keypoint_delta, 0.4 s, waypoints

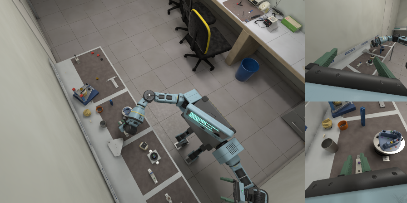R -212 1593 609, -51 65 56, 74 0 68, 24. L 475 1240 62, -96 7 26, 27 33 91, 110. Base. Camera 2513, 4 89 46, 100 -4 0

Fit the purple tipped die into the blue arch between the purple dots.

R487528490518499525535499516 L500500500 B500500500
